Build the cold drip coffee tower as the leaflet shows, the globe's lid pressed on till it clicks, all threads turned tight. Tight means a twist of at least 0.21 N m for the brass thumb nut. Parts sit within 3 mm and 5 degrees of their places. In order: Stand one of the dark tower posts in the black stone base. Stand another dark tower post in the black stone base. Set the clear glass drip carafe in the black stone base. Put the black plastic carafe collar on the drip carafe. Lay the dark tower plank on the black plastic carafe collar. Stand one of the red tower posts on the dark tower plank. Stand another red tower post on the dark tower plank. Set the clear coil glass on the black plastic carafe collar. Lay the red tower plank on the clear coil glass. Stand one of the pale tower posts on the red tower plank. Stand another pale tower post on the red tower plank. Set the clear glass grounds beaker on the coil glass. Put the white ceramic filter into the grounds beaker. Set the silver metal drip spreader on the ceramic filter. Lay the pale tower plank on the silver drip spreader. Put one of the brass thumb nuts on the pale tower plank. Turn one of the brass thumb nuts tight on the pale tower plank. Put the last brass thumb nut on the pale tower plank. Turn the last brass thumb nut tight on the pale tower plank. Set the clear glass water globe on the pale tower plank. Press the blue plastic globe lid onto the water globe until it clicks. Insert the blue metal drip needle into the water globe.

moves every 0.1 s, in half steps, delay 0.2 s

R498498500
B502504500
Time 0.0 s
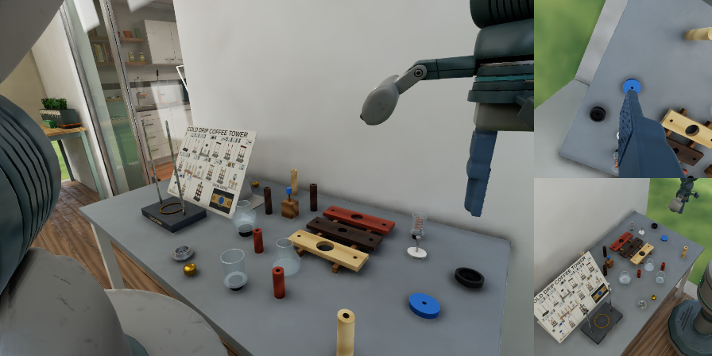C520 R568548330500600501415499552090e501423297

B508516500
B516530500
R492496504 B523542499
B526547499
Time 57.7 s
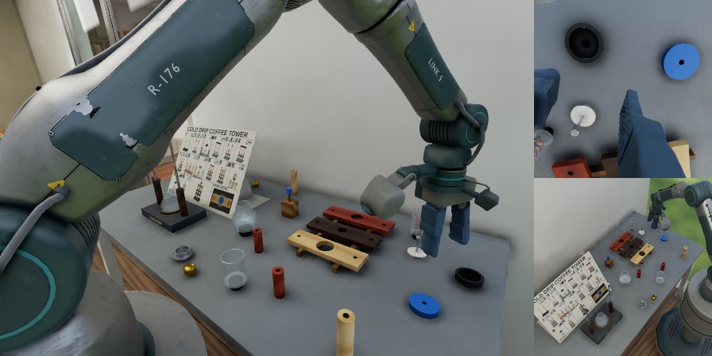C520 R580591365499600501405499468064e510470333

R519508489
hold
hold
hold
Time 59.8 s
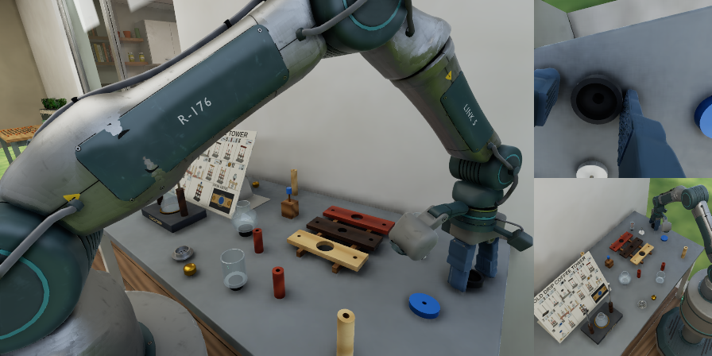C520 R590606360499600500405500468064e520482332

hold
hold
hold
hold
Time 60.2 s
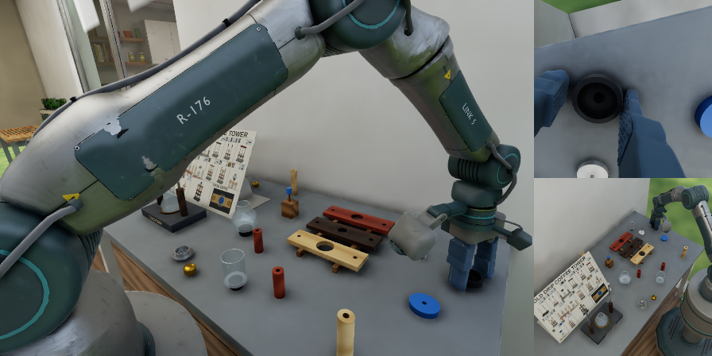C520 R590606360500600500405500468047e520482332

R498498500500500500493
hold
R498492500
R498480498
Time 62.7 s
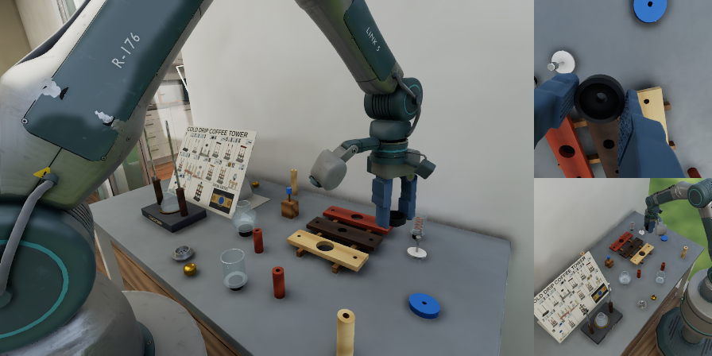C520 R555577378501600500405501468047e491455336

R404450549
R404450547
R404450549
R404450549
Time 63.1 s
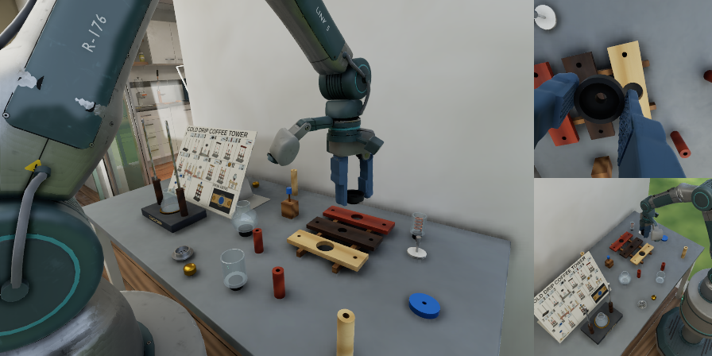C520 R536567388501600500405501468047e477447336

R404450549
R404450549
R404450549
R406450549
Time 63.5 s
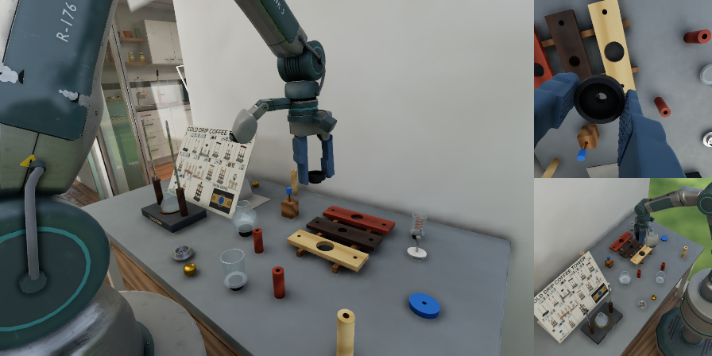C520 R516558398500600500405500468047e465442335

R406450549
R406450549
R407448551
R404450549
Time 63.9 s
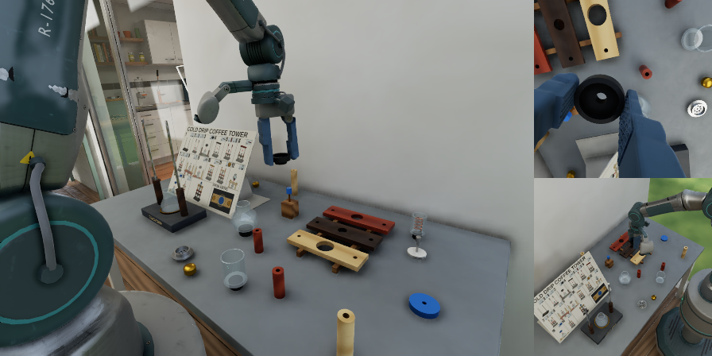C520 R497548409500600500405500468047e456440334

R406450549
R406450549
R406450549
R406450549
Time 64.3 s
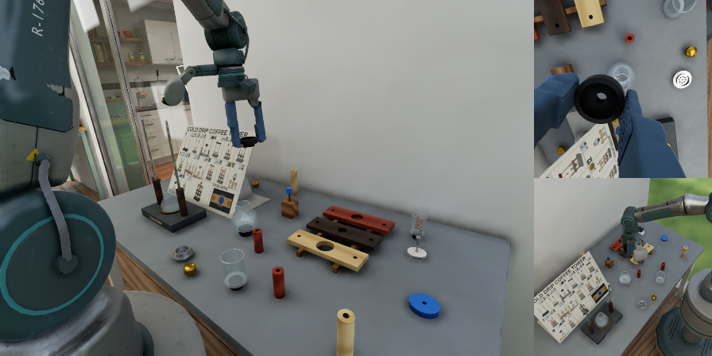C520 R477538419500600500405500468047e449439334

R406450549
R406450549
R406452549
R406452547
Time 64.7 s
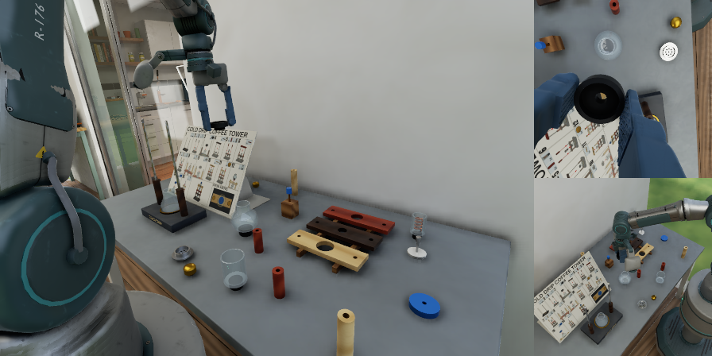C520 R458528429500600499405500468047e444440338

R408450547
R408450547
R406452549
R404460549
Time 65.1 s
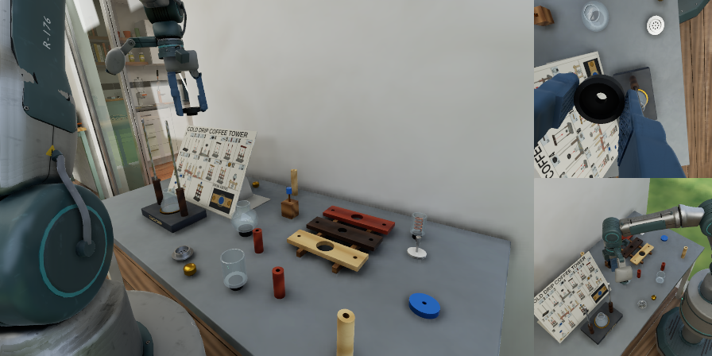C520 R438518440500600499405500468047e438443345

R404476547
R408500547
R422534540
R441568529500500500504
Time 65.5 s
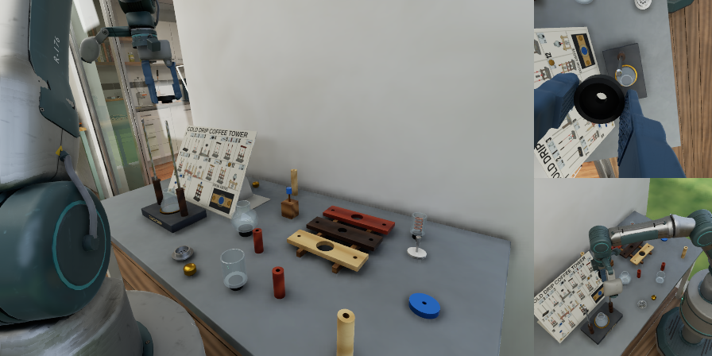C520 R418510450500600499405499468047e431449356

R465592516
R482606507502500502500
R494610500
R500610496
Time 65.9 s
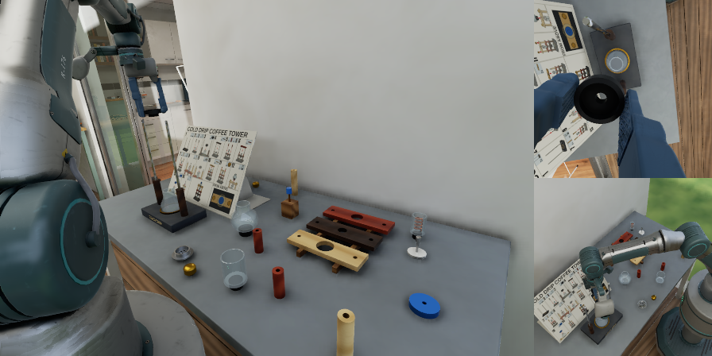C520 R405523457500600498405500468047e425456365

R500606496
R500600496
R500594498
R502592496
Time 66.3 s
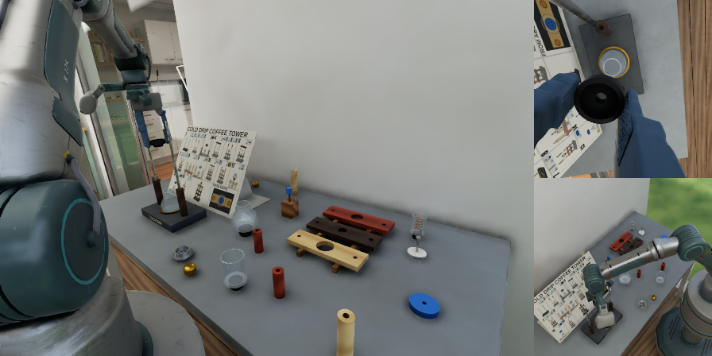C520 R404546457500600499405499468047e424458367

R502590496
R502586496
R500568498
R500548498
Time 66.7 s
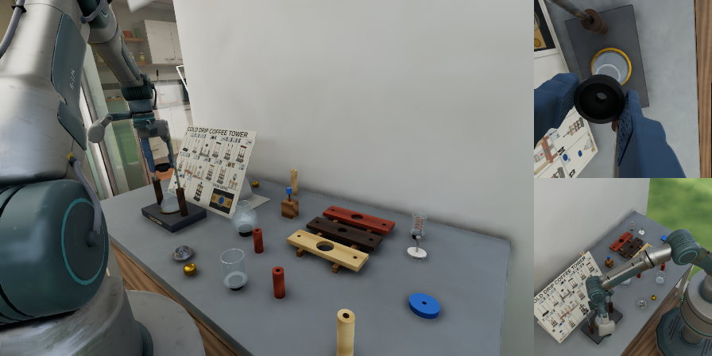C520 R404566457500600499405499468047e423463372

R500522496
R502506496
hold
hold
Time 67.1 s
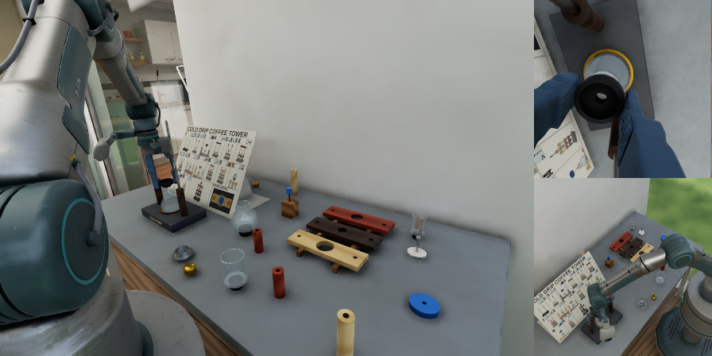C520 R404578457500600499405499468047e422467376

hold
hold
R502496496
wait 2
R502498498
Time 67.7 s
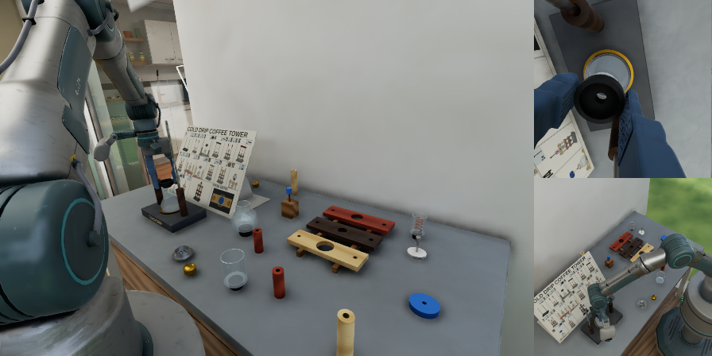C520 R404578457500600499405499468047e422467376

hold
hold
R500498496
R502504498
R502508498
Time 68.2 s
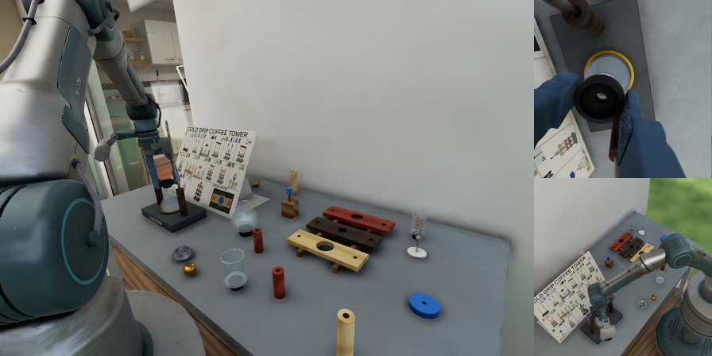C520 R405578457500600499405499468047e422467376

R502510498
R500508498
R500508498
R500508498
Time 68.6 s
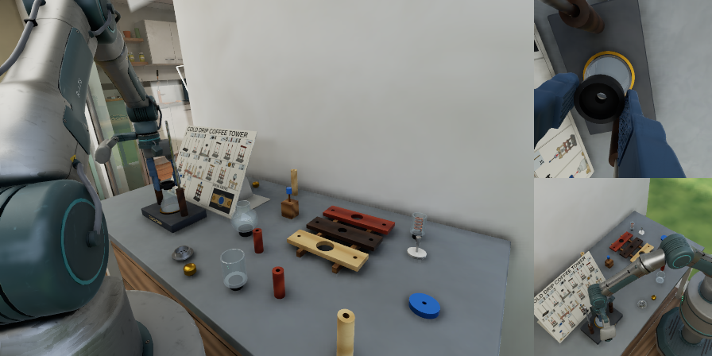C520 R405580457500600499405499468047e422468376

R500510496
R500510496
R502508498
R502506498
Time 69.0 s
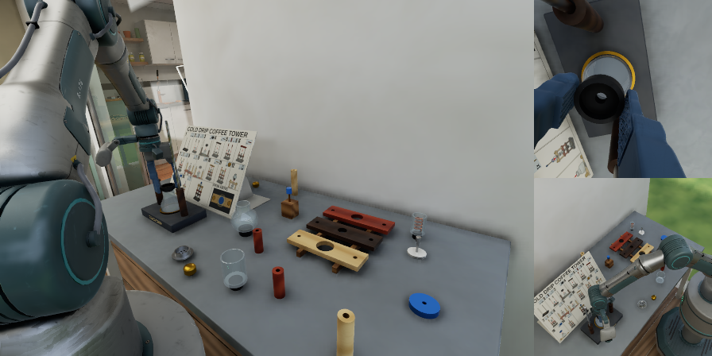C520 R405582457500600499405499468047e422469377

hold
R500498498
hold
hold
hold
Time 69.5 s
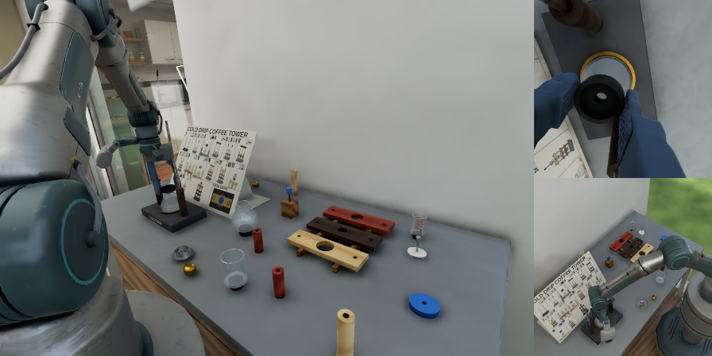C520 R405583457500600499405499468047e422469378

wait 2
R502498498500500500510
hold
R500498496500500500504
hold
R500496498500498500503
R500496498
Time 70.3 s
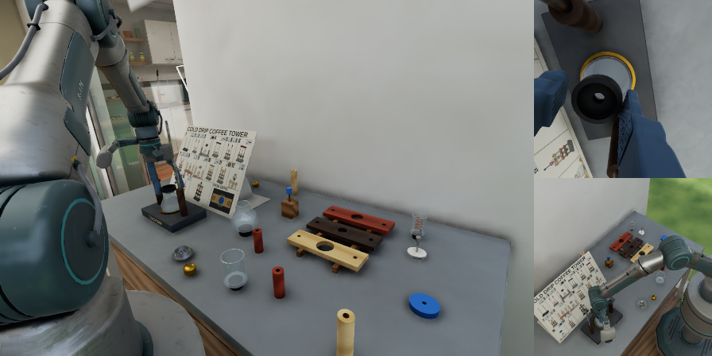C520 R405583457500600499405500468052e422469377

hold
hold
R500496498
hold
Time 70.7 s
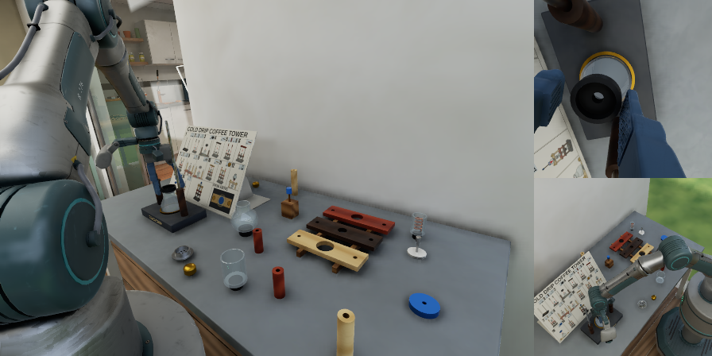C520 R404583457500600499406500467060e422469377

hold
R500496496500500500490
hold
hold
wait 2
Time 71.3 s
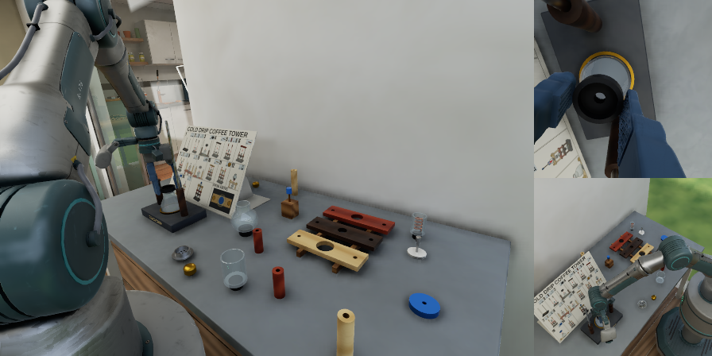C520 R404583457500600499406500467050e422469377

hold
R502498498502500500510
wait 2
R500496498
hold
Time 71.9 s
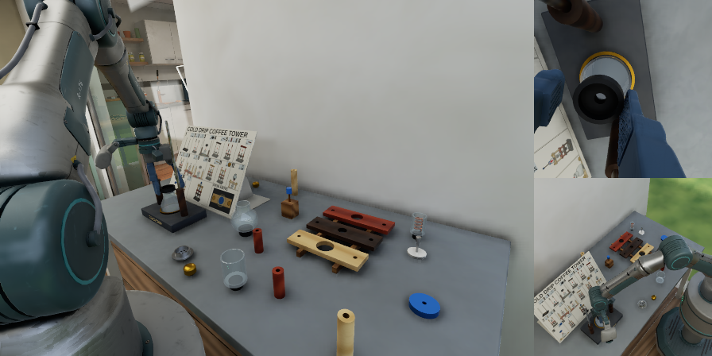C520 R404583457500600500406500467060e422469377

hold
R500492498
R500474496
R498450496
R498424496
R500406498
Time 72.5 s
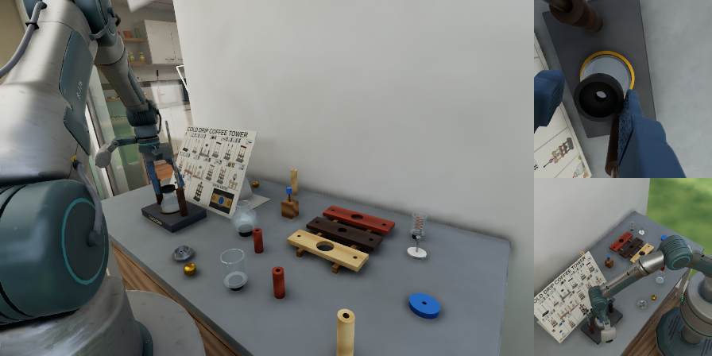C520 R404581457500600500406500467060e422468377

R500396498
R500396498498502500500
R500394498
R500394498
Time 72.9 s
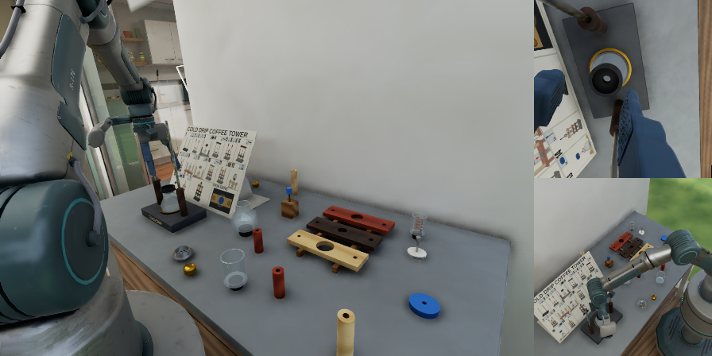C520 R404564457500600500406500467060e423462371

R500388498
R504390498
R516392499500498500500
R534406502
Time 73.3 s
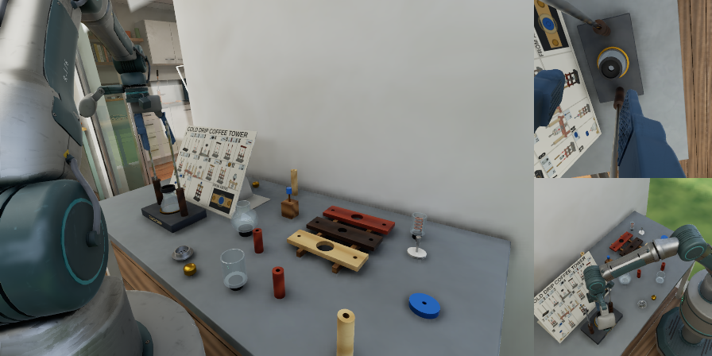C520 R404542457500600499405499468060e424457366

R558432507500496500500
R579464510500492500500
R597498511498490500500
R607522508498490498500
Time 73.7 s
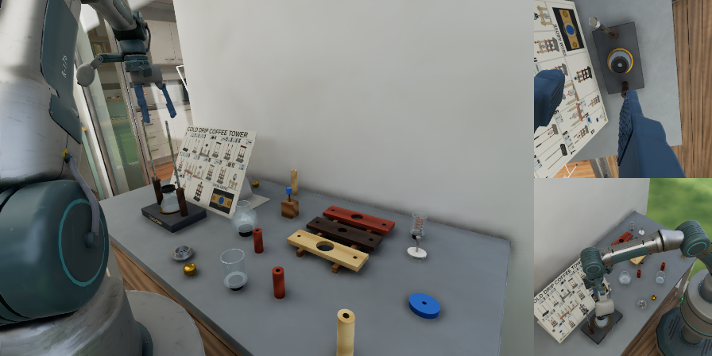C520 R410523458500600500406499466060e427455364

R608536502500490498500
R606538492500490498500
R605538480500490498500
R603542473500490498503
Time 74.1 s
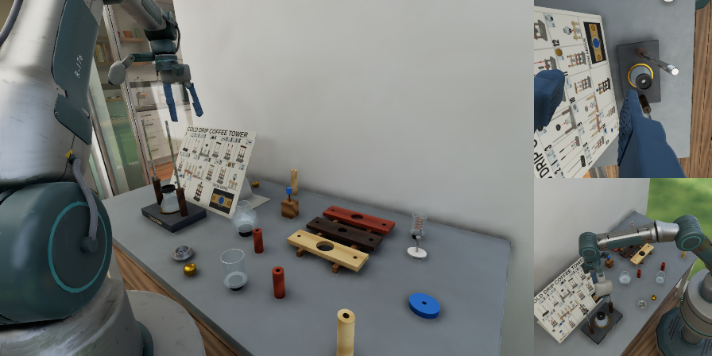C520 R431527460500600499409499459060e435456366

R600542463500488498500
R596542457500488498500
R594540451500490498500
R591542447500490500500
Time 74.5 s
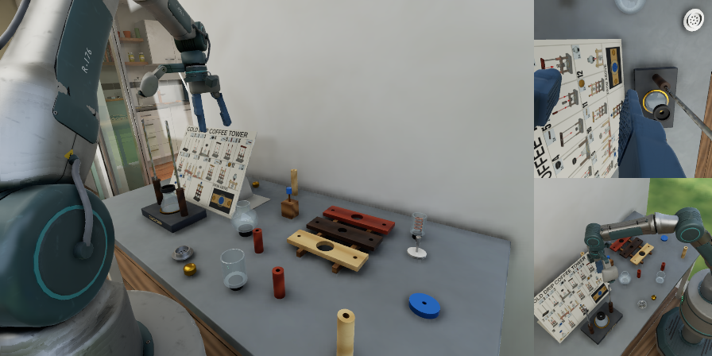C520 R452536456500600499412499452063e444453363

R591540443500490500500
R591540441500490498500
R589540441498490498500
R587540441498488498500
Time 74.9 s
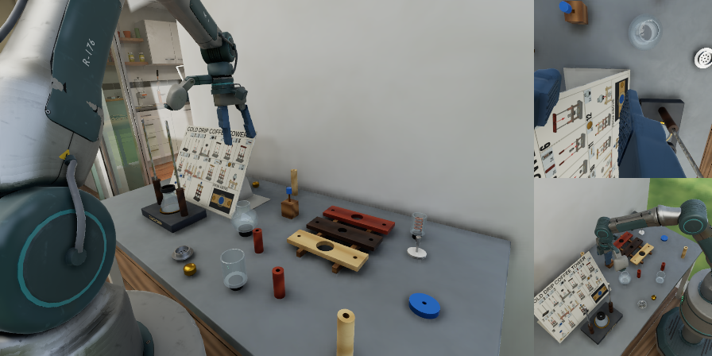C520 R471545446500600499416499445063e451450357

R589542441498488498500
R589542441500490498503
R589542441500490498500
R587542441500490498500
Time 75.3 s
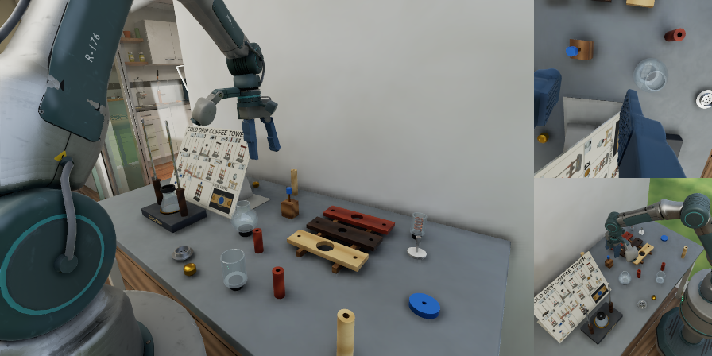C520 R490554434501600498421500439063e458449354

R587542441498490500500
R587542441498490500500
R587546443498490498500
R581552446500490498500
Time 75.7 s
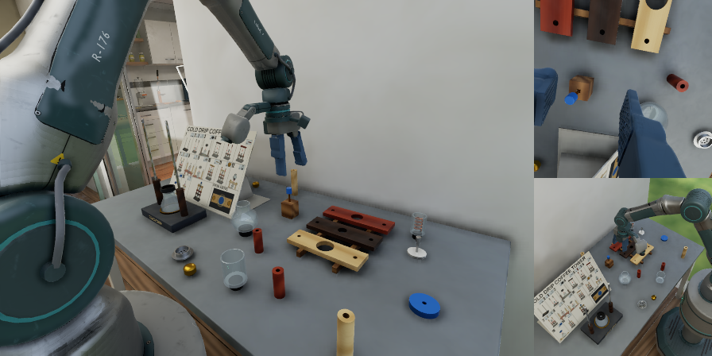C520 R508563422501600498426500433066e467450351

R575562450500490498500
R568572454500492498500
R554582465498494498500
R539580474498496498500
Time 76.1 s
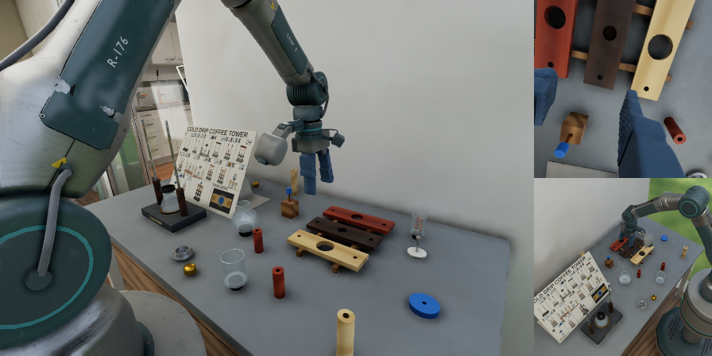C520 R526575411501600498431500428066e477454351

R519564487
R506542494500498498500
R498520498
R498504498
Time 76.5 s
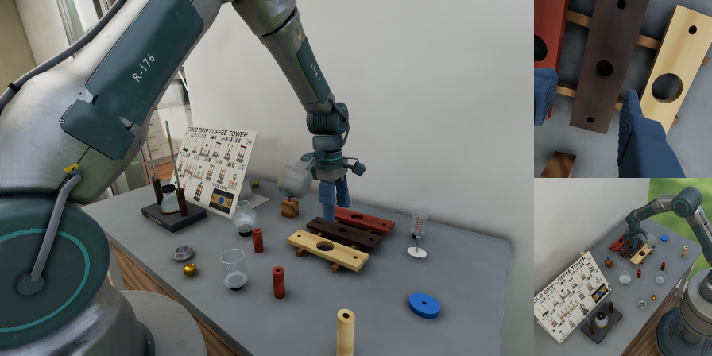C520 R535591406502600497433499425066e486462354

hold
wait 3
R496498500
hold
hold
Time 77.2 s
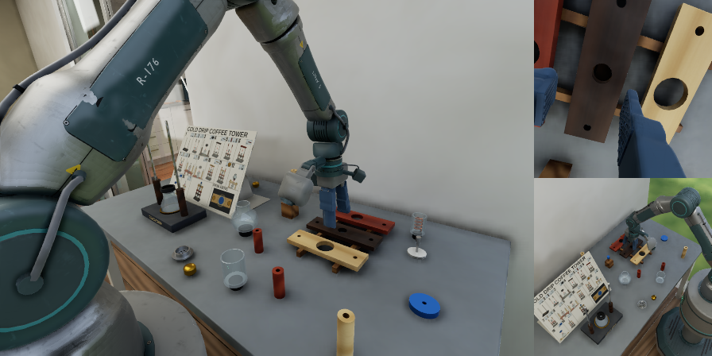C520 R535594406502600497434500425066e487463355

hold
R498514500502502500500
R500530500502504500500
R500542498
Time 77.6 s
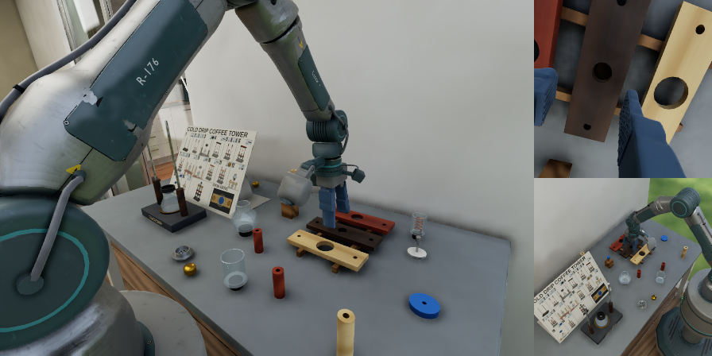C520 R535594406502600497434500425066e487463356

R500540500
R498532500
R500522502
hold
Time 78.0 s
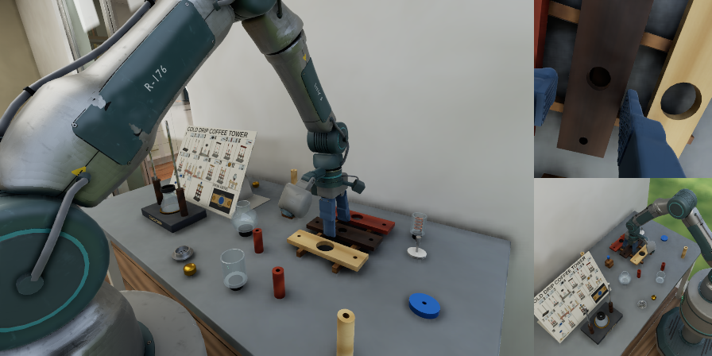C520 R535602406502600498433500426066e490467358

hold
hold
R498498498500500500483
hold
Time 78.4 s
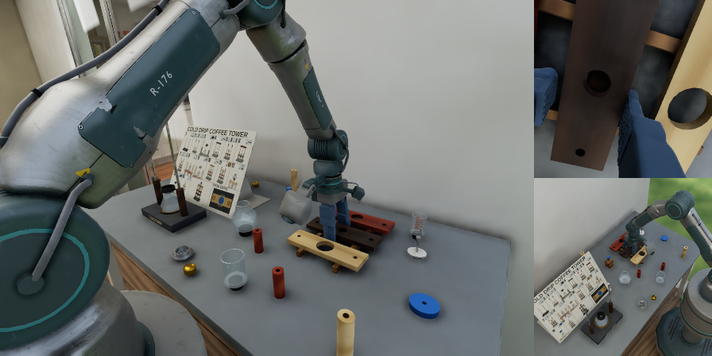C520 R535605406502600498433500426066e491469359

hold
hold
hold
hold
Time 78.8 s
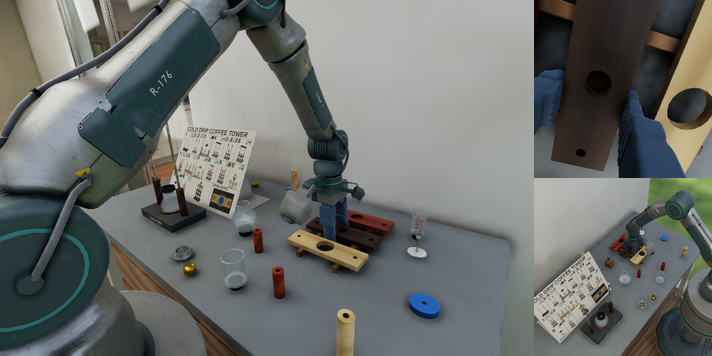C520 R535605406502600498433500426058e491469359

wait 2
R498490500
R498480500
R498464500
R500454498
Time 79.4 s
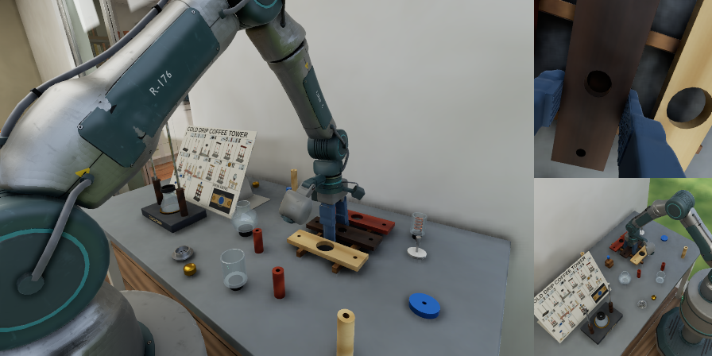C520 R535604406502600498433500426057e491469359

R500452498
R500460498
R498474500
R498486500
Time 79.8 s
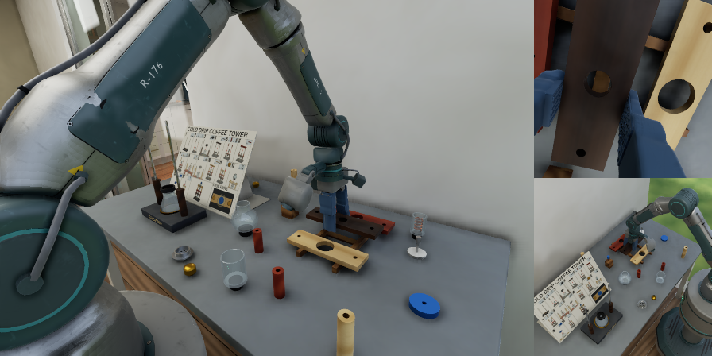C520 R535596406502600498433500426057e488465356

hold
hold
R496478500
R492456502
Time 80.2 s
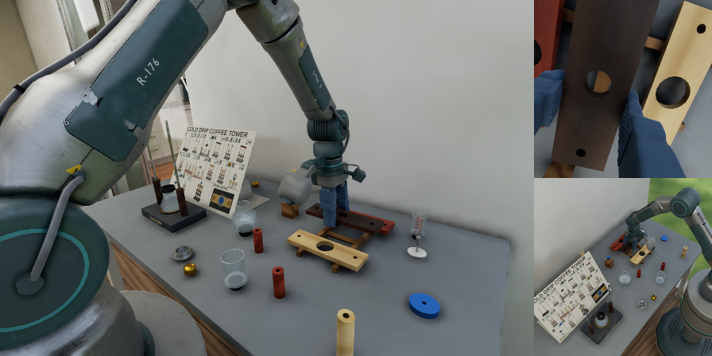C520 R535594406502600498433500426057e487463355

R479428511
R463414520
R444410533
R430420542
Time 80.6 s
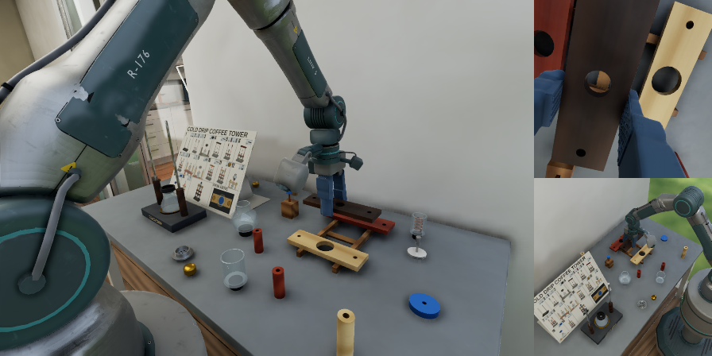C520 R533584408502600498433500426057e484460353

R418432548500502500500
R415440551
R411446553
R409450555
